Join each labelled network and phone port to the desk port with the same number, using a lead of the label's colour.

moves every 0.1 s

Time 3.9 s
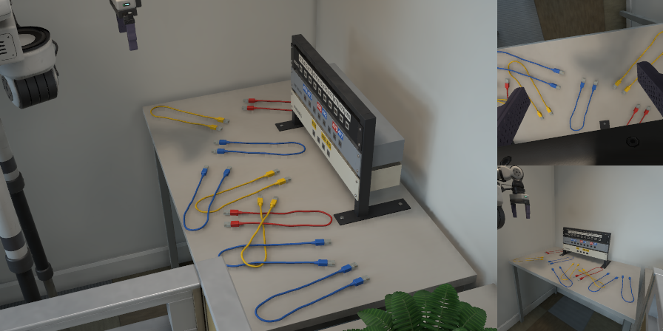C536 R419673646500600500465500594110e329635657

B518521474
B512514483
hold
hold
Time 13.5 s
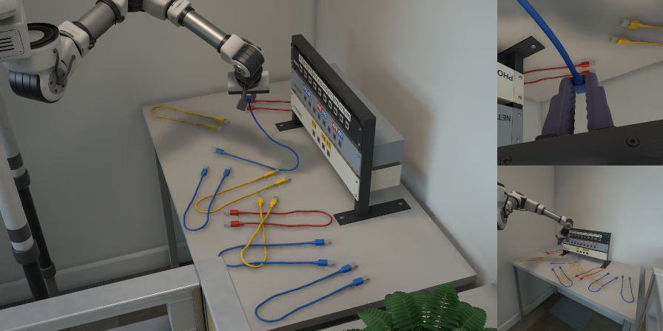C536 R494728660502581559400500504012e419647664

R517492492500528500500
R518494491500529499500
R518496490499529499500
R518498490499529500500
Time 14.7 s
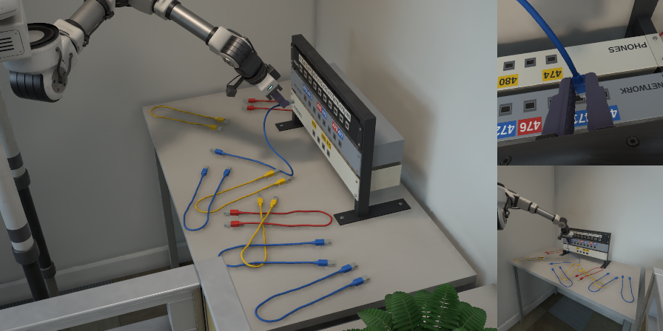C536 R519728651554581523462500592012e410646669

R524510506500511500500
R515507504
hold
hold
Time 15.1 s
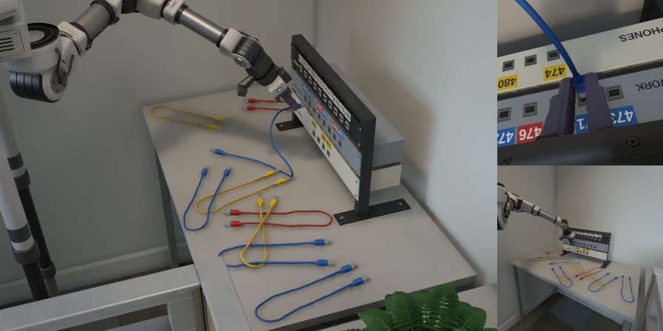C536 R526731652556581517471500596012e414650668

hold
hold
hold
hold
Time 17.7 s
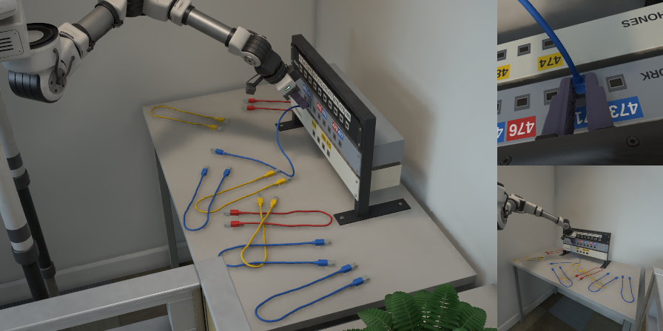C536 R532731654556581516472500596012e418652666

R500500500
hold
hold
R501500500500500500510
R500500500500500500506
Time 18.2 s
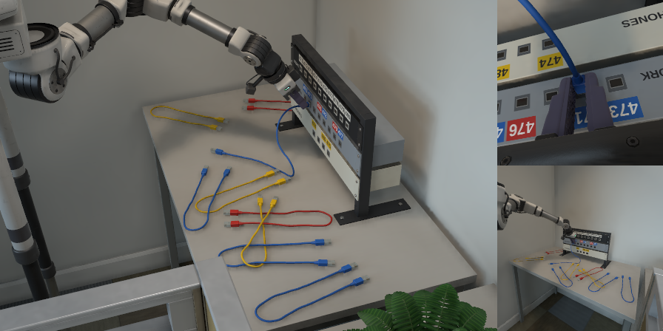C536 R532731654556581516472500596012e418652666

hold
hold
hold
hold
R499498500
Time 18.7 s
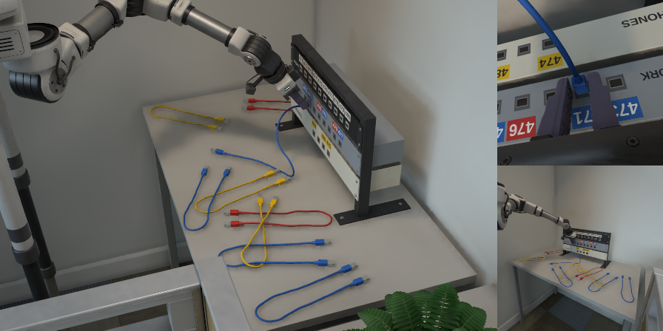C536 R532731654556581516472500596018e417652666

R493489498
R485479496500499501510
R476476496499495503500
R471479496498490505500
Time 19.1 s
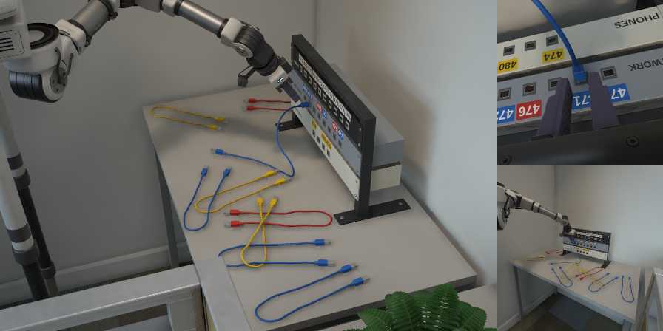C536 R525723652553583518468500595018e413645667

R467486496497483507500e490485500
R465492496495478510500e492497503
R463496497494475511500e495499502
R463498497493474510500e495503503
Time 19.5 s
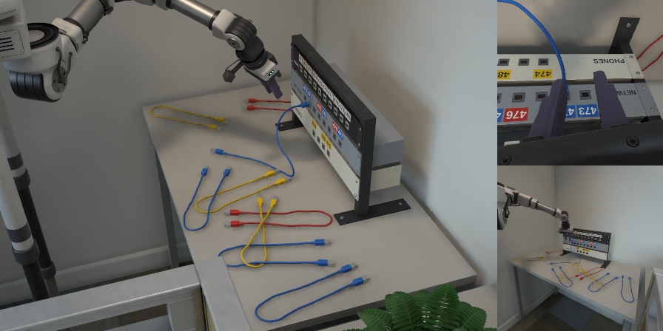C536 R510719651535590526440500580028e409642668

R466500497494473508500e495508505
R469505499494472506500
R473509500495471504500
R476512500497471503500
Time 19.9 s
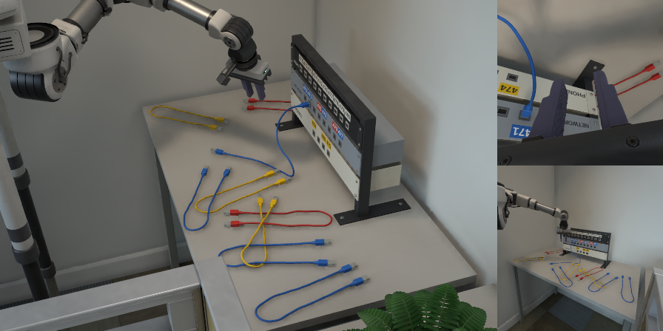C536 R498722650517594529413501550028e408643669

R479515500499471502500
R481518500500471501500
R482519501500471500500
R482518501500471500500
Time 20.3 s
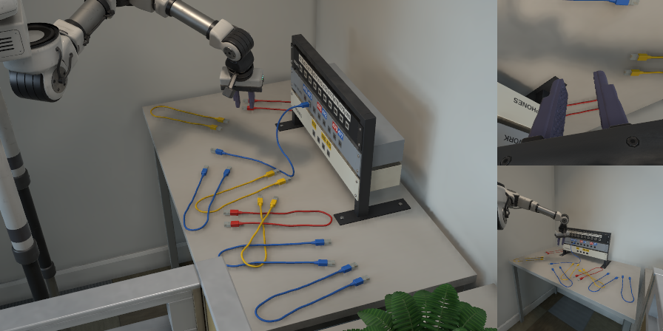C536 R490729651504595532401500511028e410645668

R482517501500471500500
R482518500500471500500
R483518501500471500500
R483518501500471500500
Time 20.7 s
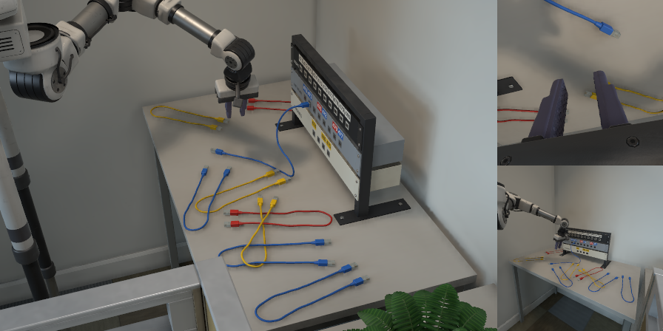C536 R483736651490595531405500469028e411649669

R482518501500470501500
R483518500500471500500
R485518500501472500500
R487518501501474500500
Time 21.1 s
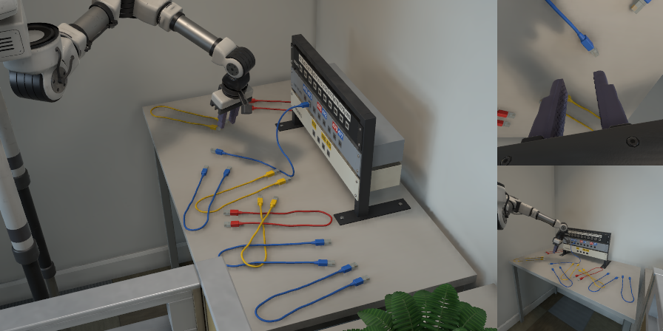C536 R476744651479595524425500433028e412654670

R490517500500477500500
R494517500500481500500
R497515499500484500500
R499513499500487500500
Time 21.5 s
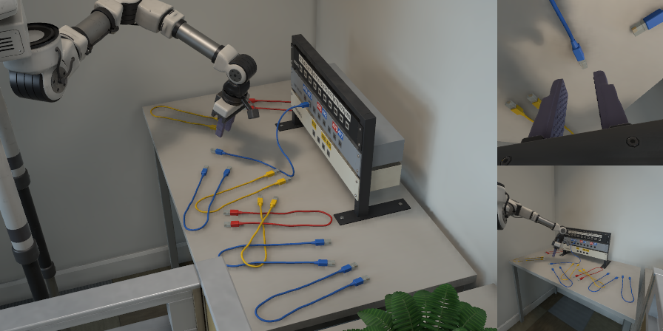C536 R473751651473595518446500416028e412659670

R499508500500492500500
hold
R500500500
hold
R500501500500500501500
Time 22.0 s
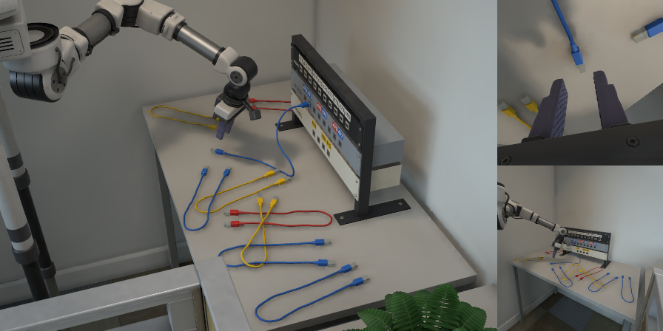C536 R473752651472595516450500413028e412660670

R499508501503499505500
R497517503505498509500
R497524503507498513500
R496526504508498514500
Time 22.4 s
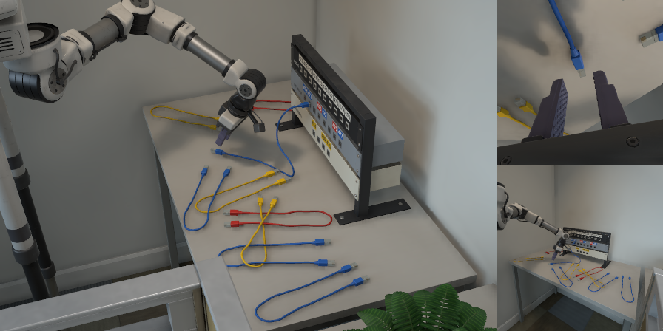C536 R472760652458588522452500412028e420665667

R496524503507498512500
R496521503504498508500
R497519501502499504500
R498517501501500502500
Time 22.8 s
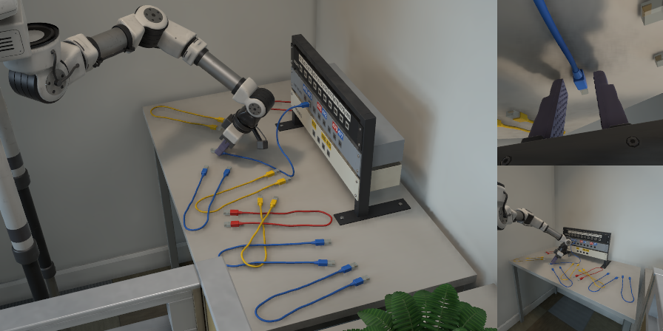C536 R471768653449582526454500411028e427672662

R499511500
hold
hold
R500502500
R500500500500500499472
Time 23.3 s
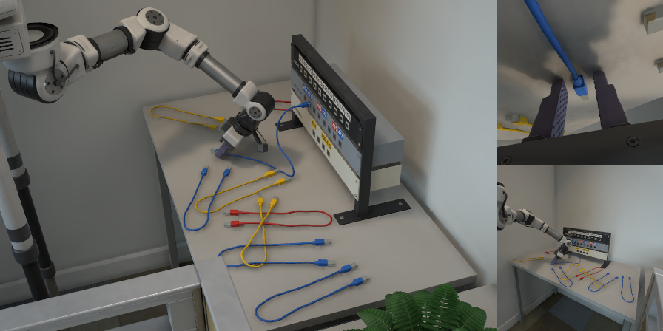C536 R471769653449582526454500411028e428674661

hold
hold
R500500501499500500500
hold
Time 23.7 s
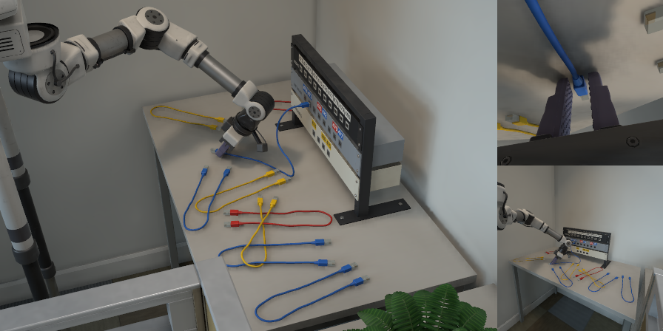C536 R471769653449582526454500411011e428673661

R500500500
hold
hold
R501483500501503500500e496490503
R502466501501508499500
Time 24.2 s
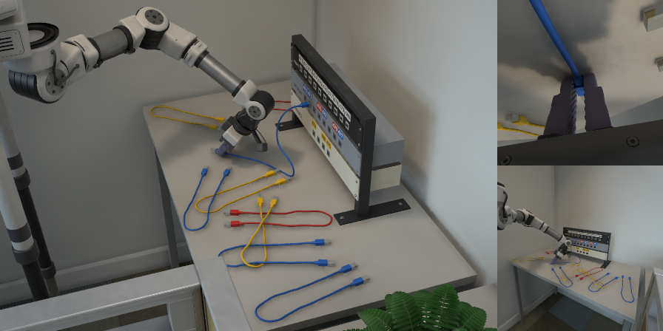C536 R471767653449582527453500412010e427672662

R506454504503515498500
R510452505505521497500
R514455506507525495500
R515460507507526493500
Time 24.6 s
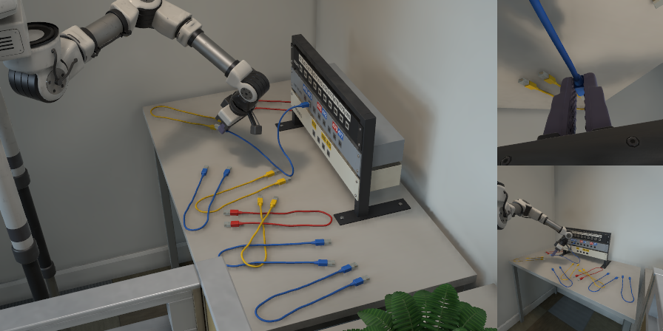C536 R475748655464582545431508428010e425656662

R516462507506527492500
R517463507505527491500e480467503
R517463506505527491500e473478509
R516464506504527490500e465491516
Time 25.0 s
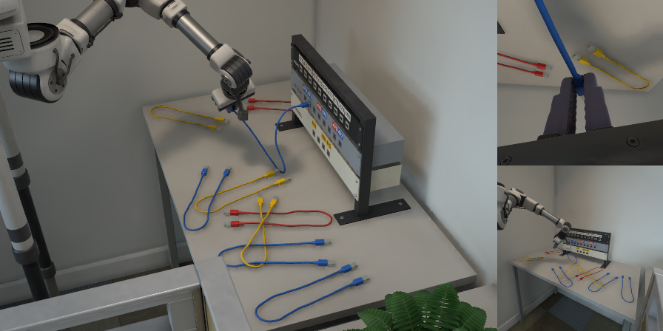C536 R481732658494580560411523461010e417643664

R517465507503526489500e460496519
R517467507502526488500e456500519
R517470506501526487500e453504518
R516474505500525486500e451505516
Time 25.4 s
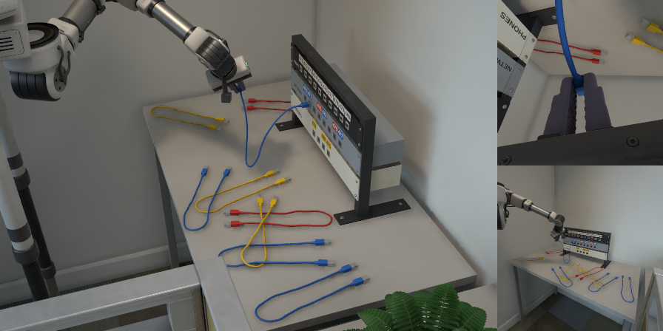C536 R488719660530576558408539497010e399643672

R516477505498525485500e451503512
R516481505497524484500
R516485505495524483500
R516489504494523483500
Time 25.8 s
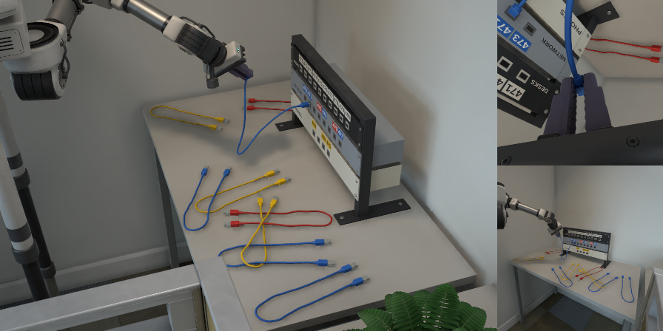C536 R495710662563567539423558525010e379646676

R515493504492522482500
R515496504490521482500
R514499504488521483500
R514501503487521483500
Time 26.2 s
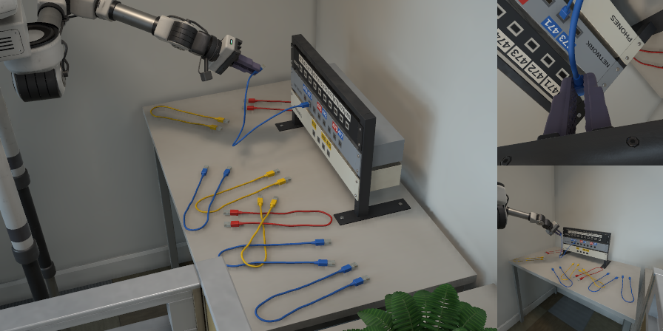C536 R501708663585552508449578537010e365656678

R513502504485520484500
R513501504484520485500
R514499505484520486500e534479498
R514499505483519487500
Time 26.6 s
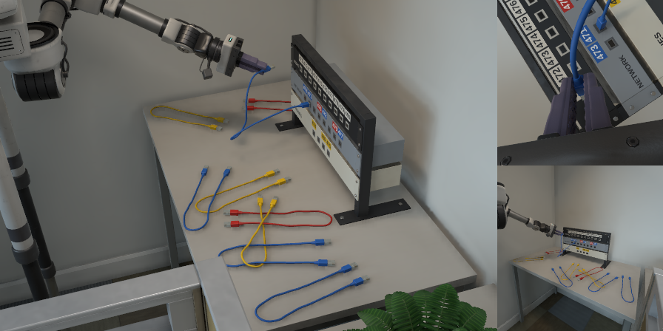C536 R506708666592530474478593529010e372650678

R515503504484518490500
R518504504485516492500
R521506504487513494500
R522508505489511495500
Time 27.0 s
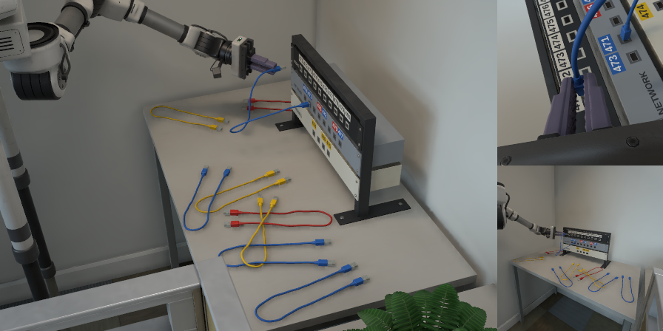C536 R513709668585511448494599512010e388658678

R523509506490509495500
R521509506491508496500
R514506503
R505502501498501500500
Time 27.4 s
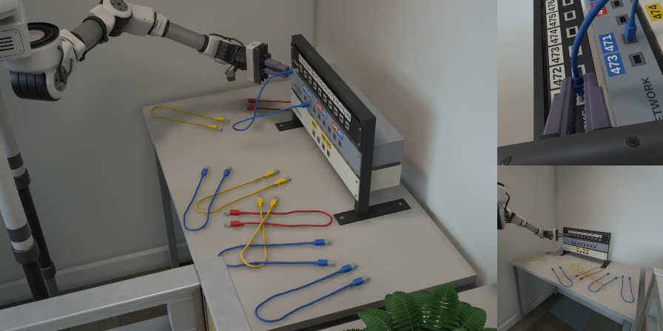C536 R521713670579500438500600500010e402669675

hold
R499499501500500500500
hold
hold
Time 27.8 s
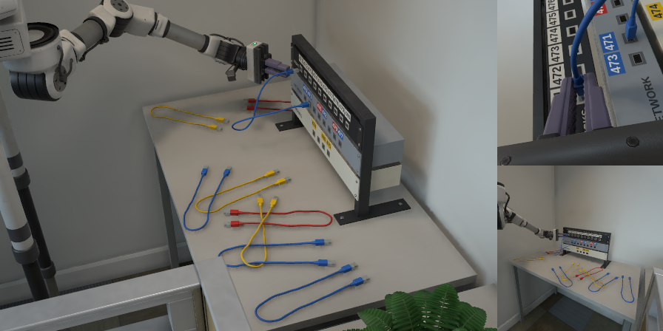C536 R521712670579500438500600500010e402669675

hold
hold
hold
hold
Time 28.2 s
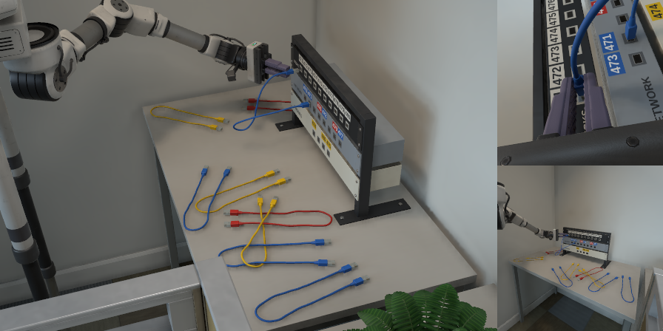C536 R521712670579500438500600500010e402669675

hold
hold
R502498500
R505496500
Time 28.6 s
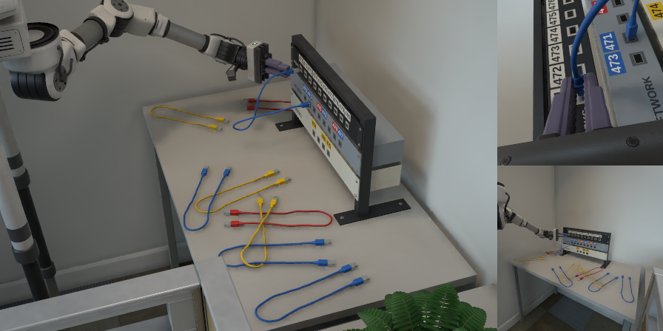C536 R522712670579500438500600500010e402669675

R507496500
R507498500
R507500500
R507500501500499500500
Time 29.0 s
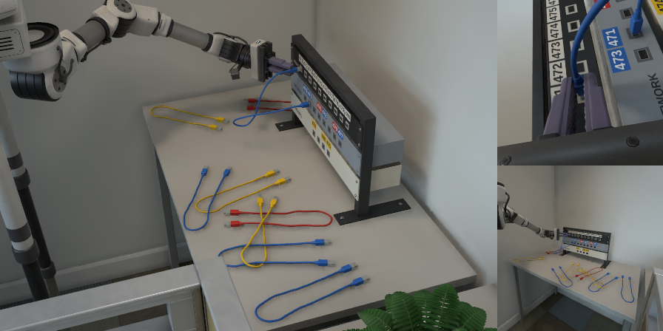C536 R524711670579500438500600500010e405670674

R506500501
hold
hold
hold
R506500501
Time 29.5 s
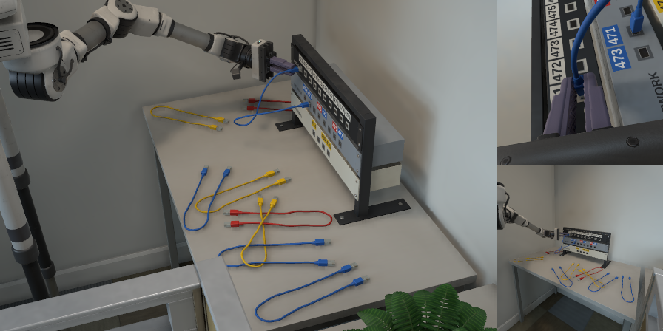C536 R525711670579500439500600500010e405670674

R509500502500499500500
R511500503500498500500
R510500503
R510500503
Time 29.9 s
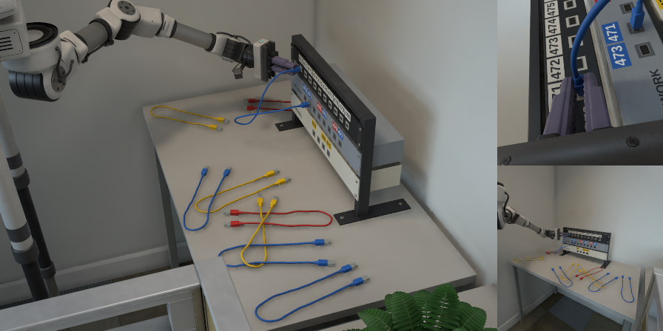C536 R526711671578500438500600500010e407671673

R511500503
hold
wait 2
R506500501500497500500
R501500500500498500500
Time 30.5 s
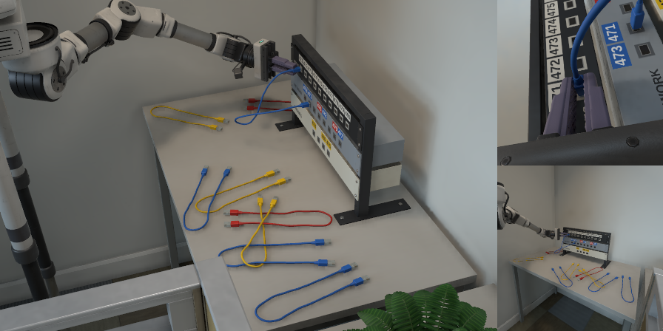C536 R526711671578500438500600500010e408671673

R501500499500499500500
R501500499
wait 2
R501500500500500500514
hold
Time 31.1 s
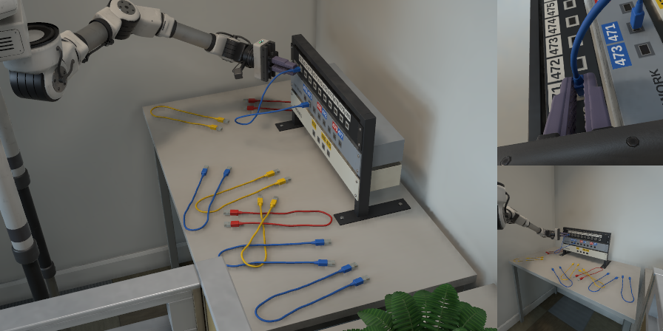C536 R526711671579500438500600500010e407671673

hold
hold
hold
hold
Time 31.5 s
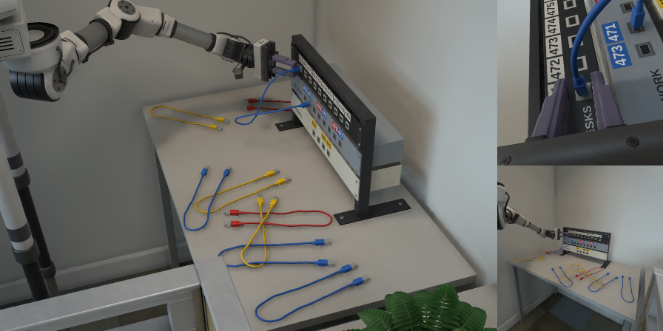C536 R526711671579500438500600500024e407671673

R495500503
R486500510
R478497515
R473493514
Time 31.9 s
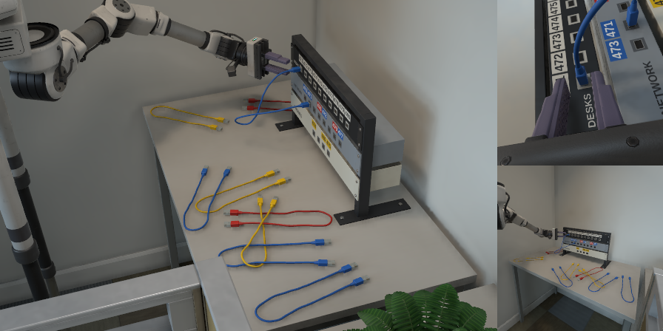C536 R520711675579500439500600500024e403670674

R472486507
R471479500
R474476496
R478479495
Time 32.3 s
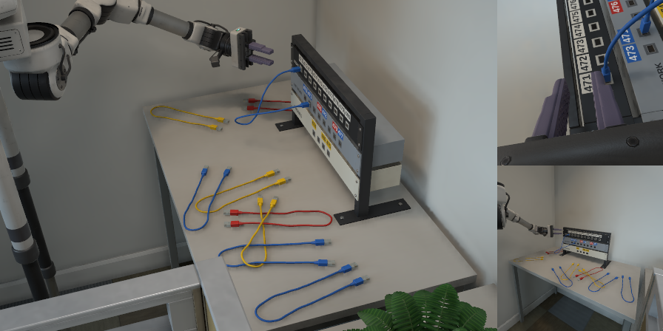C536 R509702675579500439500600500024e392661677

R485486496
R493493498
hold
hold
hold
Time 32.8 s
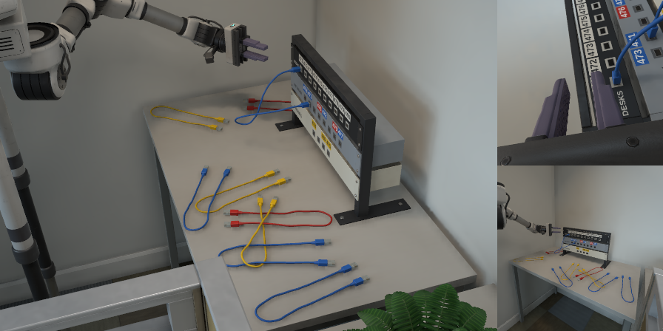C536 R506700674579500438500600500024e387657678

R501500500
R502498501499499499500
R505496502499496498500
R509492503498493497500
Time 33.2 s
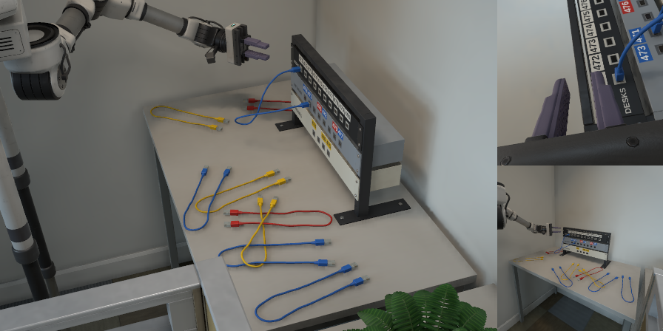C536 R507699675581498441502600499024e387658678

R512489504498490497500
R514487507497487497500e491500501
R515486508496485498500e491499501
R515486508496483499500e488499501
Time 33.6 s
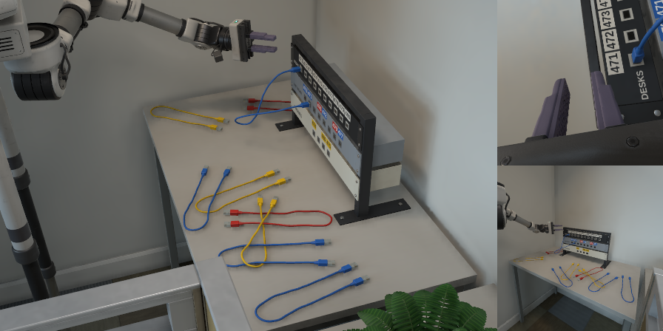C536 R513693677590492458506600495024e384658678

R513488509497482501500e487498501
R511491509498482504500e486499501
R508495510500483507500e485500501
R503500510504484510500e485500501
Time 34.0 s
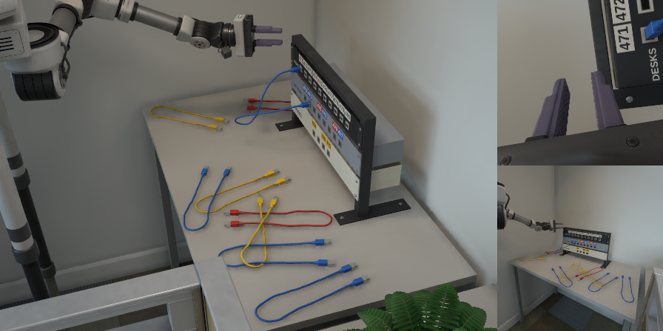C536 R518690681598498482501600495024e378658679

R498503512511486513500e483497500
R494505516518489516500e483495499
R490506521524492518500e486494499
R486505525528496519500e488494499
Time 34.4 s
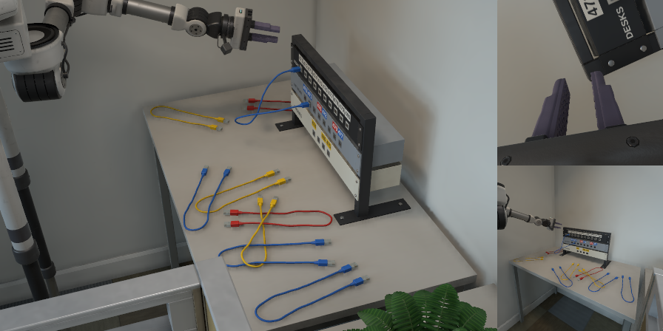C536 R515692689597523500478595520024e372656679

R482504527530499520500e487492498
R478504529531502521500e489493498
R476502528530505521500e490492498
R474500525527507521500e491492498
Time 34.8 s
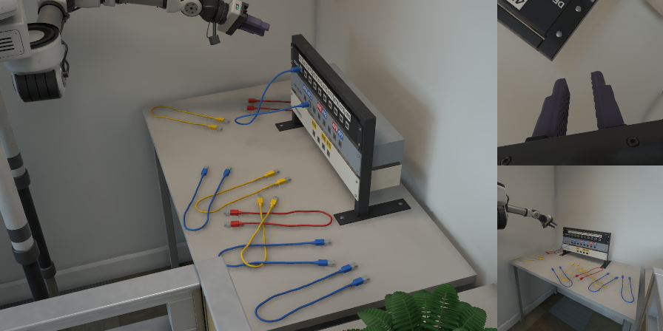C536 R506693700587548512455568558024e367653678

R472499522525509521500e492493498
R470498518523511521500e491491497
R470497515520512520500e491491497
R471496511517513519500e493494498
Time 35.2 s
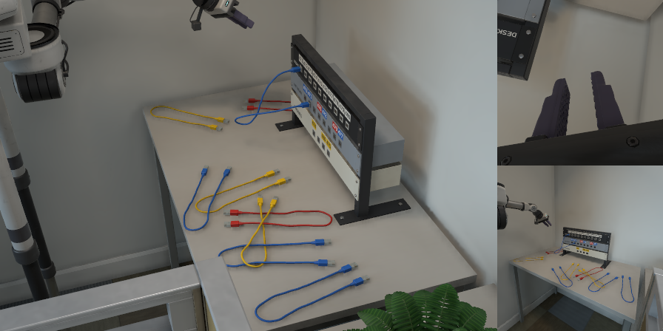C536 R494692707573566518451532581024e363650677

R473496509514513517500e494495498
R475496506512513515500e494495498
R477495503510512513500e495495498
R479495502508511512500e495495498
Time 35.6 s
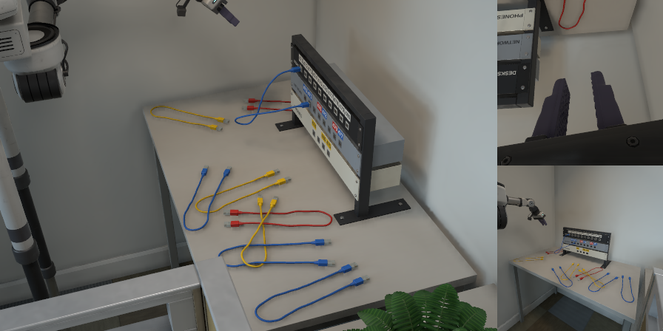C536 R483690709561577518463508592024e360648676

R483496502505509509500e497497499
R488498501503507507500e498498499
R492499500502505505500e500500500
R496499500
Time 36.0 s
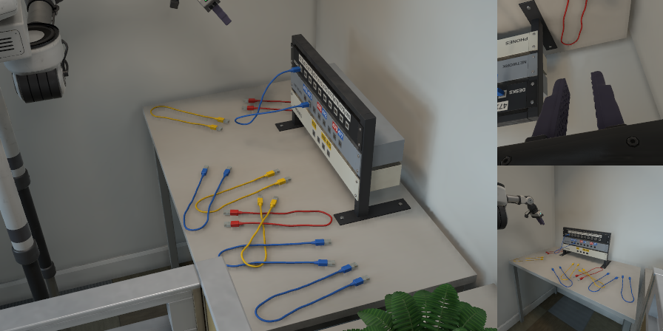C536 R479689709555582516471501596024e359647676

hold
hold
hold
R497500484499496504504
R493501466498492508500
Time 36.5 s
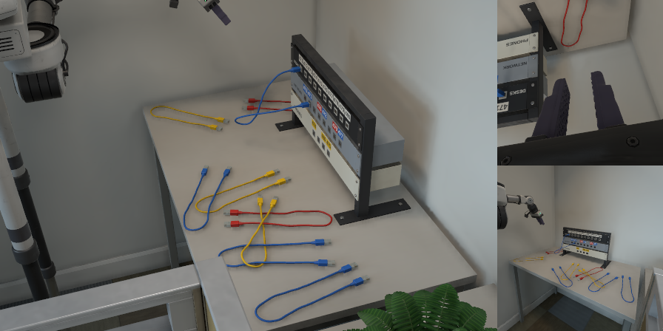C536 R478689708553583517469501595024e359645675

R491504450497489511500e505481495
R490509443495486511500e509496500
R492514439495485510500e513500502
R493520439495485509500e517494500
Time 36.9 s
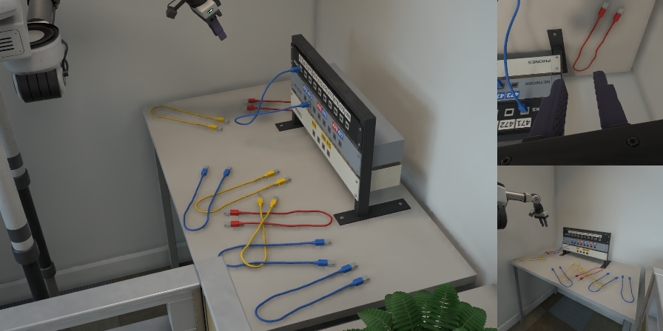C536 R474693685537591520452500588028e362641674

R494526441496485508500e521497501
R495531444496485506500e524510505
R497536447497485503500e526514506
R499541450499485501500
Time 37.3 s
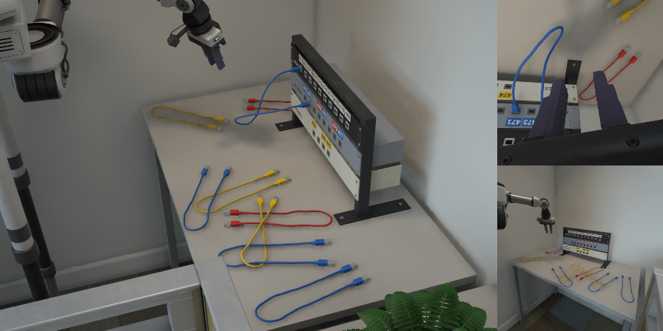C536 R472705662525594522434500575028e371643676

R499543452500486501500
R500544452499486500500
R500544453499486500500
R500544453500486500500
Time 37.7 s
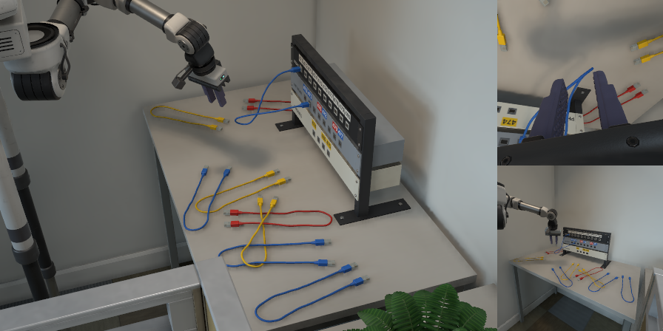C536 R472724642520595526421500561028e388647676

R500543453500486500500e550525494
R500544455500486500500e549532492
R500542464500485500500
R501539475500484500500
